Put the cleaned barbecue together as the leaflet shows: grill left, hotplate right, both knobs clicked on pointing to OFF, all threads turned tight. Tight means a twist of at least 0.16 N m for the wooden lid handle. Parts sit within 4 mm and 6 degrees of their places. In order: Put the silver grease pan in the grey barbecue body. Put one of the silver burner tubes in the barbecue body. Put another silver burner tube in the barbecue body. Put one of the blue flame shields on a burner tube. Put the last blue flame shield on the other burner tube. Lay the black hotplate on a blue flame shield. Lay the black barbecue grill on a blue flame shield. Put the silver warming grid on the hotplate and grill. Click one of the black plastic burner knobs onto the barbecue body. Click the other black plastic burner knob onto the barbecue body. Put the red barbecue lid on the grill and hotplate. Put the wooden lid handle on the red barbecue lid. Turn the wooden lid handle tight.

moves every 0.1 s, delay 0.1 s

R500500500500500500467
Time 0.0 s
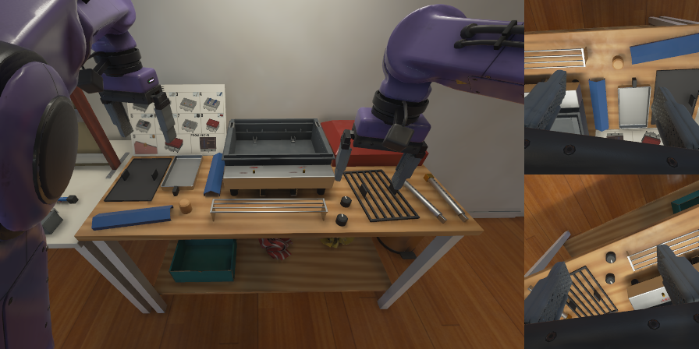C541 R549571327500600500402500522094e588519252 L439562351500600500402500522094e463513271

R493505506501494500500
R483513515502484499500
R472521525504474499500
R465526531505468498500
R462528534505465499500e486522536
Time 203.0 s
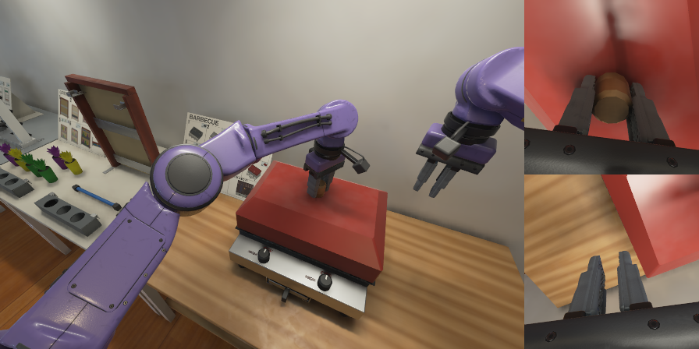C541 R585583331500600500424500565018e616547256 L539611359500600500411500454037e472555308

L500501500500569500500e495511506
L500501500500570500500
L500501500500570500500
L500501500500570500500
L500501500499569500500e498512503
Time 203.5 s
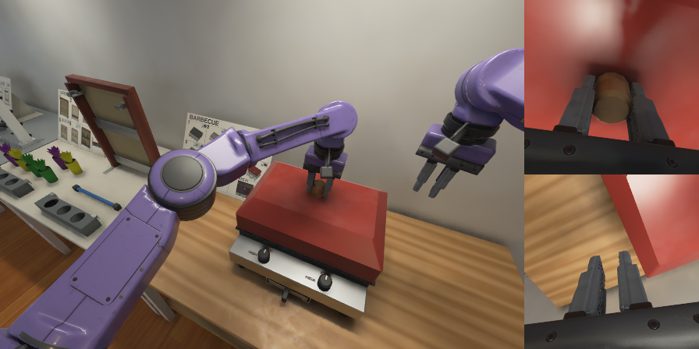C541 R585583331500600500424500565018e616547256 L539612359500600500414500551037e470560311

L500501500499569500500
L500500499500569500500
L500500499500570500500e499512504
L500500499500570500500
L500500499500570500500
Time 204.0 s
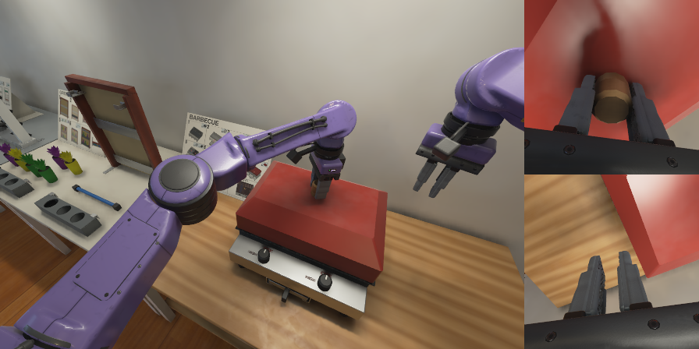C541 R585583331500600500424500565018e616547256 L539611359500600500499500600037e469563312

L500500499500569501500
L500500499500569501500e503511501
L500500499500570501500
L500500499500570500500
L500500499500570500500e502511501
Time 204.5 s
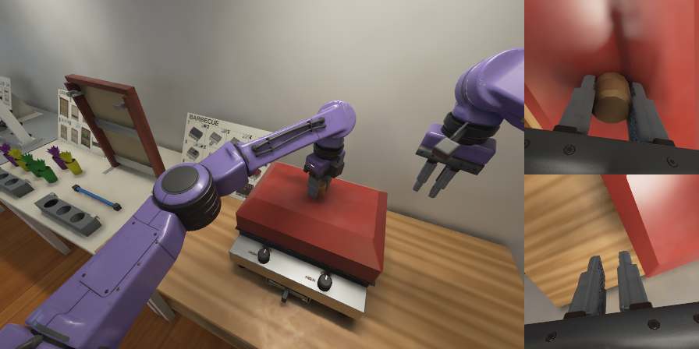C541 R585583331500600500424500565018e616547256 L539612359500600500585500553037e469568313

L500500499500570500500
L500500499500569500500
L500500499500569500500e504510500
L500500499500569501500
L500500499500570500500
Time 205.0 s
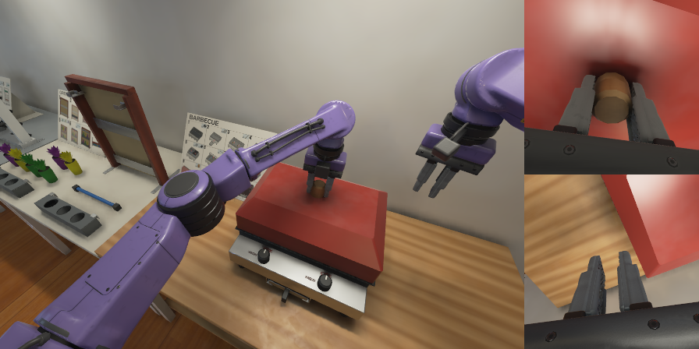C541 R585583331500600500424500565018e616547256 L539612359500600500590500456037e470572313

L500500499500570500500e502510499
L500500499500558500500
L500500499500536500500
hold
hold
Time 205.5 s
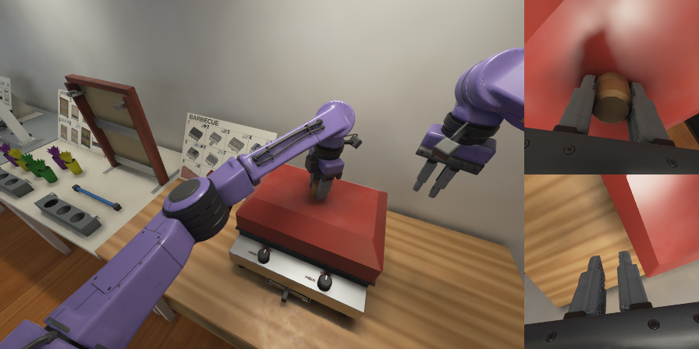C541 R585583331500600500424500565018e616547256 L539612359500600500522500402037e471575312

hold
hold
L500500499500500500513
hold
hold
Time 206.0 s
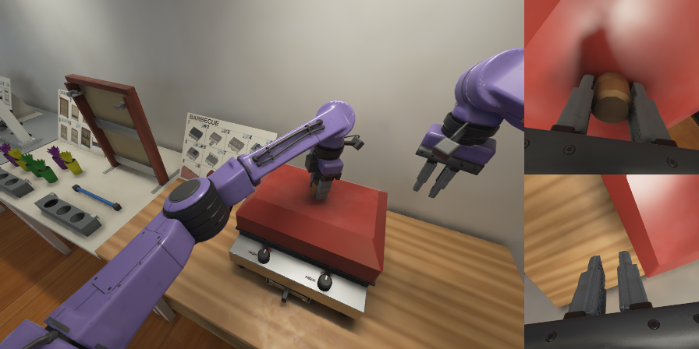C541 R585583331500600500424500565018e616547256 L539612359500600500518500402050e471576312

hold
L500500501500488500500
L500499501500467500500
L500499500500447500500e498495500
L499499500500436500500
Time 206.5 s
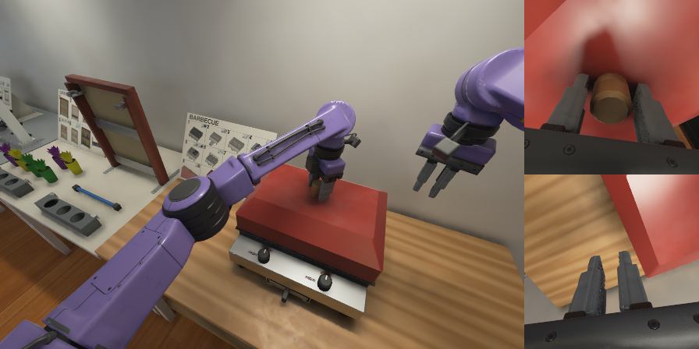C541 R585583331500600500424500565018e616547256 L539612359500600500538500408050e471575312

L499500500500433500500
L499500500500433500500
L500500500500433500500e499492500
L500499500500433500500
L500500500500432500500
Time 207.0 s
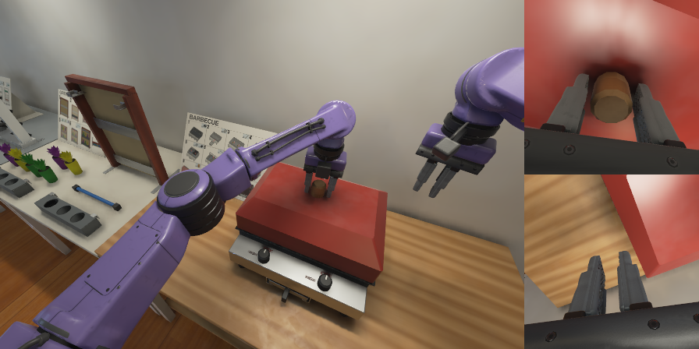C541 R585583331500600500424500565018e616547256 L539612359500600500595500470050e470571313

L500500500500432500500e498491499
L499500500500432500500
L500499500500433500500e498493498
L500499499500433500500
L500500499500433500500
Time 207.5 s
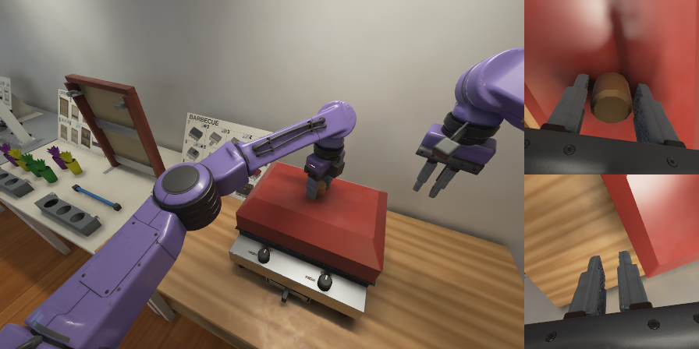C541 R585583331500600500424500565018e616547256 L539612359500600500570500571050e469567312

L500500500500432500500e500491498
L500500500500432500500
L499500500500433500500
L500500500500433500500e501492497
L499499500500433500500
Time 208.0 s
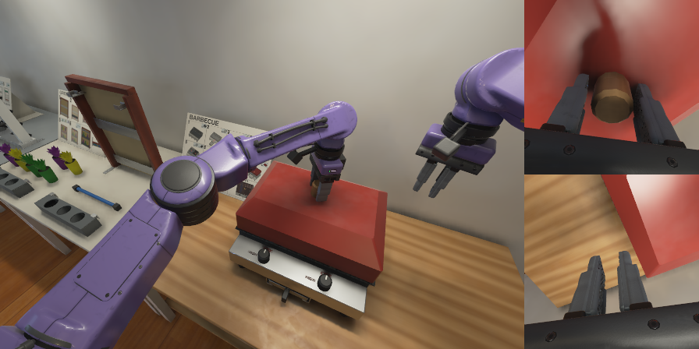C541 R585583331500600500424500565018e616547256 L539612359500600500479500598050e470563312

L500499500500432500500
L499499500500432500500e501491497
L500500500500432499500
L500500500500445499500
L500500500500466500500
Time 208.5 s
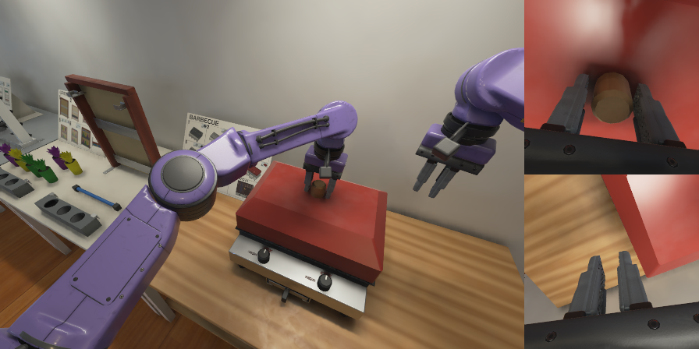C541 R585583331500600500424500565018e616547256 L539612359500600500407500536050e470559310

L500499500500485500500
hold
hold
hold
L499500499500501500460
